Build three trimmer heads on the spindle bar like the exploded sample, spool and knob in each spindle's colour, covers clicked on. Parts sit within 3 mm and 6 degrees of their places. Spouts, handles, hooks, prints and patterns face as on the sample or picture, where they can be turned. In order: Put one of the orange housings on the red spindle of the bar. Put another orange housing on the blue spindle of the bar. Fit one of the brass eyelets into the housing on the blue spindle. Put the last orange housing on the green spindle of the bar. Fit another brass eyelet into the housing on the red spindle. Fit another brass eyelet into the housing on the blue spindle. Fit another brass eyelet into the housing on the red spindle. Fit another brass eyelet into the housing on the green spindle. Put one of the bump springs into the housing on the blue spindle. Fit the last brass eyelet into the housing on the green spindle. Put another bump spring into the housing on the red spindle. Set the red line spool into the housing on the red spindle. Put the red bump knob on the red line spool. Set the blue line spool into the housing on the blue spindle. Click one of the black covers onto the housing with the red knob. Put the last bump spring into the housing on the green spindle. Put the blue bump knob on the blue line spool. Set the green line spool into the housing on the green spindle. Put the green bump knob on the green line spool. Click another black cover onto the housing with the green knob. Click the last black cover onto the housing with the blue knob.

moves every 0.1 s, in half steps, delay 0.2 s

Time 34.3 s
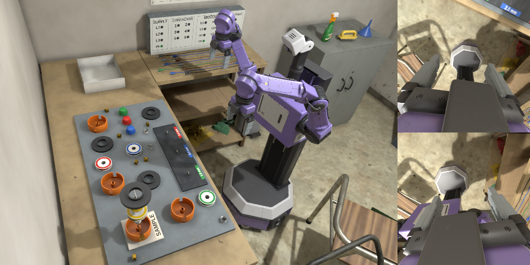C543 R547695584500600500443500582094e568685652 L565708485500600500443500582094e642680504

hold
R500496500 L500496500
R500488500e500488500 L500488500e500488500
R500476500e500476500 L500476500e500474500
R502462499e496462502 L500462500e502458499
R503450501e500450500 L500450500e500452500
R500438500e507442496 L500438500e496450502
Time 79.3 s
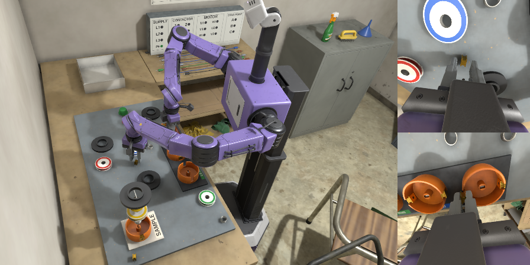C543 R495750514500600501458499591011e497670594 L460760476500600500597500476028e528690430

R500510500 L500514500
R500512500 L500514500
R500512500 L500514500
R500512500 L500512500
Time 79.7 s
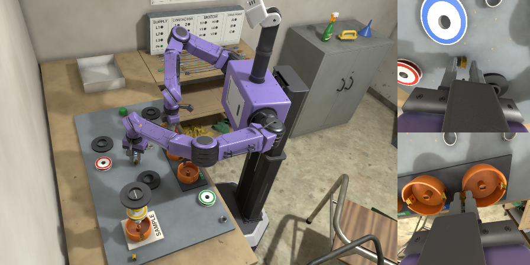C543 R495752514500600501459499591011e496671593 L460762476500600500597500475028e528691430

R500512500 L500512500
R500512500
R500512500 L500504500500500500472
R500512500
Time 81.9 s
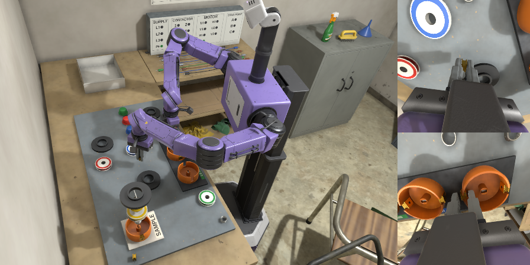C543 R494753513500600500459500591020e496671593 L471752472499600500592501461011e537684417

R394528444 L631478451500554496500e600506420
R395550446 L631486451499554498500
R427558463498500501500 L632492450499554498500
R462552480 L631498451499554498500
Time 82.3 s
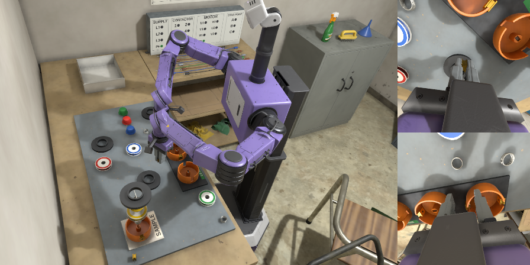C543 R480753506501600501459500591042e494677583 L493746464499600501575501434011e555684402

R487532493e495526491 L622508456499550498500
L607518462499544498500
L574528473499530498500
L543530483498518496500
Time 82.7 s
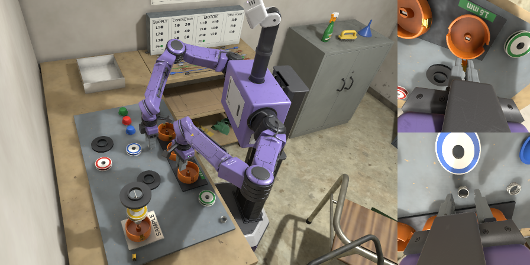C543 R472761502500600500459500591042e493682580 L515746455499600500551501414011e576688394

L517522493
hold
L501502502
hold
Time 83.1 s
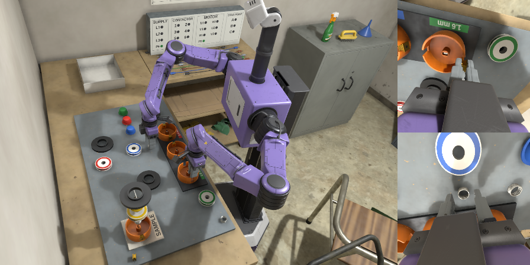C543 R472761502500600500459500591042e493682580 L523751452500600500542500409011e581690392

hold
hold
R500504500 L500502500
R499510498 L501504502
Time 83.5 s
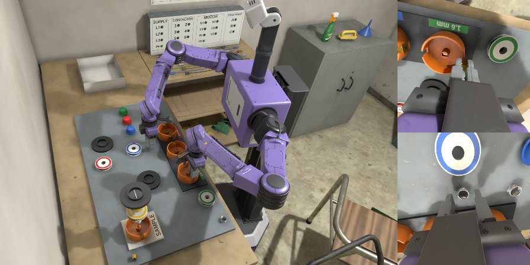C543 R472761502500600500459500591042e493682580 L523751452500600500542500409011e581690392

R499514498 L501506502
R499514498 L501510502
R500512500 L500512500
R500512500 L500512500
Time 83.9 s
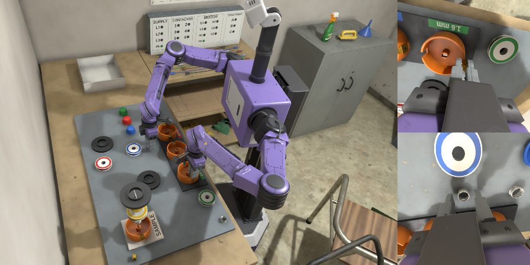C543 R472763502500600500459500591042e493683579 L523752452500600500542500409011e581691392

R500512500 L500512500
R500512500 L500512500501502502500
L500512500
R501504502500500500460 L500512500
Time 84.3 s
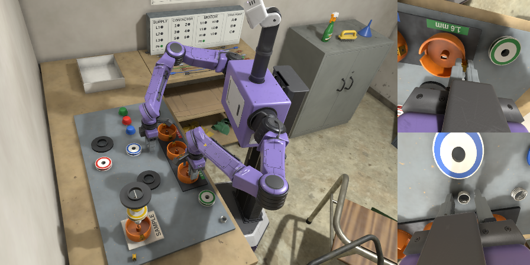C543 R472765502500600500459500591042e493684579 L523754452500600500541500409011e581691392

R501500502500500500460 L500512500500500500500
R501500502500500500470 L500512500
R500500500 L500512500
L500512500
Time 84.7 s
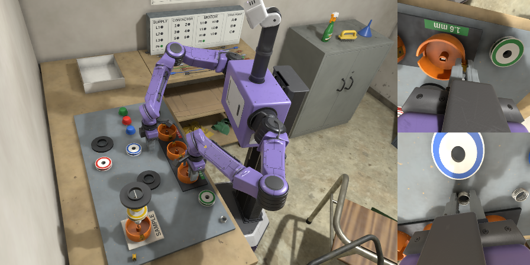C543 R472766502500600500459500591024e493684579 L523756452500600500541500409011e581692392

L500512500
L500510500
L501508502
hold
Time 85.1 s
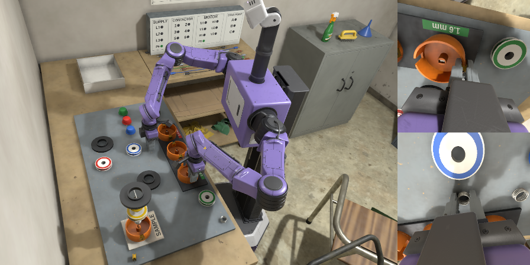C543 R472766502500600500459500591024e493684579 L523758452500600500541500409011e581693392

hold
hold
R500486500 L500500500500500500510
R504470500 L500496500500500500509
R524446494e506468506 L500482500
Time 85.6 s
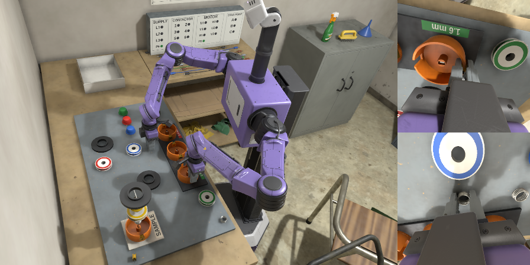C543 R472766502500600500459500591024e493684579 L523759453500600500541500409011e580693392

R550430486e508458502 L499464498
R587428475e512450493 L500452491500498500500
R612440468e515448482 L495450475500496500500
R625462465e517454472 L490462440502488499500
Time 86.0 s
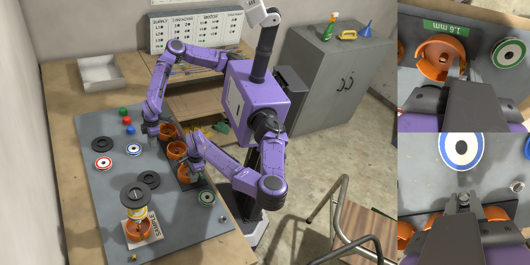C543 R477756500500600499459500591024e494677579 L522755452500600500541500409020e581691392

R619482467e514468467 L480474401504478498500
R593504474e509486467 L473486373505466497500
R563520481e503500473 L467490361505456497511
R532530492e499510482 L463494363505446497500
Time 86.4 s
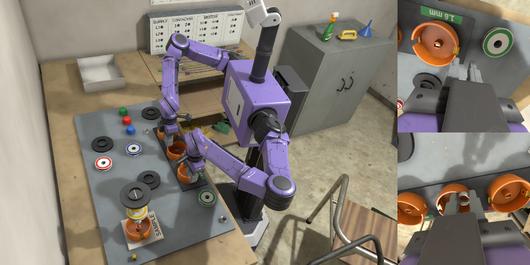C543 R500750494499600500459500591024e497670574 L520748438500600502551502414020e590692392

R512532498e497514490 L462494368506438499500
R503522501 L460498374506432499500
L460500378509428500500
L455504381510426501500
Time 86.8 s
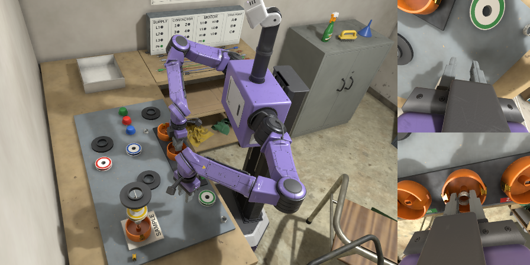C543 R504755493500600500459500591024e497672572 L514747417501600506575504434031e595693392

L450508384508426502500
L437514386506430503500
L421518390505436504500
L401524395505444504500e405496509
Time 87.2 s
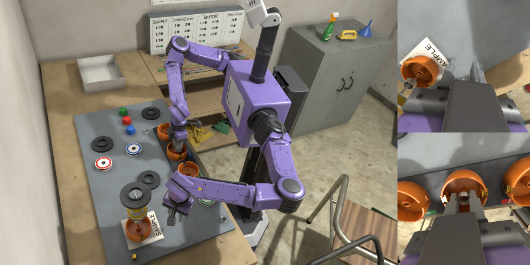C543 R504755493500600500459500591024e497672572 L506748396496599512596507472031e591692392

L387528402503452505500e383502519
L381532417502462504500
L385534433500472504500
L412532457499482503500
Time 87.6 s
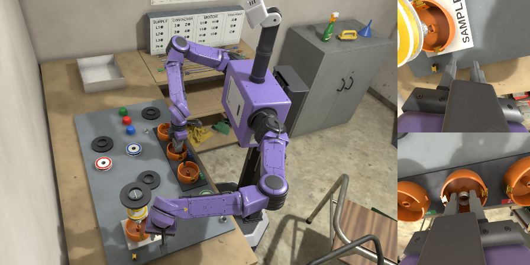C543 R504755493500600500459500591024e497672572 L489752377490599514599509506031e571692395

R501500502 L444530476
L475520491496496502500
L489510497
hold
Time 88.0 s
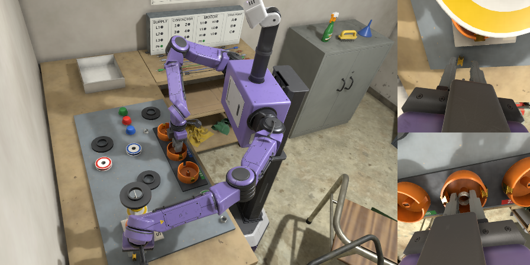C543 R504755493500600500459500591024e497672572 L475758369488598513598510516031e555695402

hold
hold
hold
R500500500
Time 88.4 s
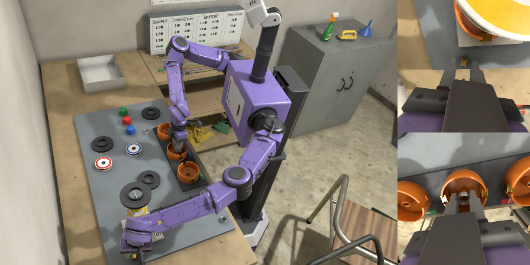C543 R504755493500600500459500591024e497672572 L475759369488598512598510516031e555695402

R500502500 L500502500
R500508500 L500508500500502500500
R500512500 L500512500
R500512500 L500514500
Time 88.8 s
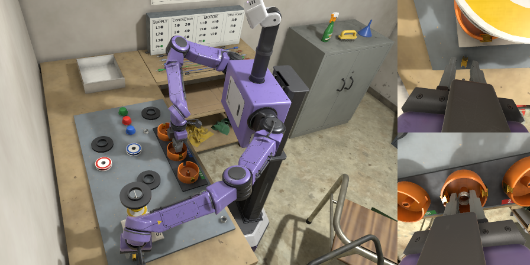C543 R504756493500600500459500591024e497673572 L474759369488598512598510516031e555695402

R500512500 L500512500
R500512500 L500514500
R500512500 L500514500
R498512501 L500514500
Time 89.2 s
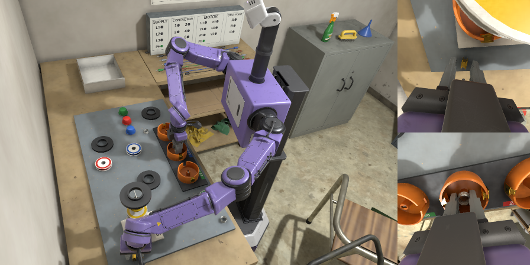C543 R504758493500600500459500591024e496674571 L474762369488598512598510515031e554696402

R498512501 L500514500
R500512500 L500514500
R502512499 L500510500
R500512500
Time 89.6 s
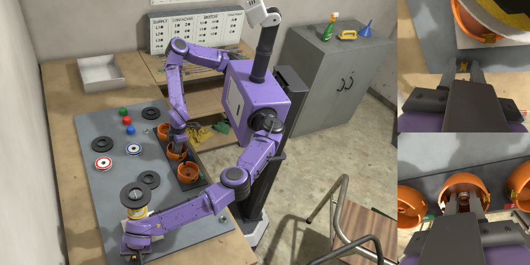C543 R504760493500600500459500591024e496674570 L474764369488599512598510515031e554697402

R501510502
Re496512502 L501500502
hold
hold
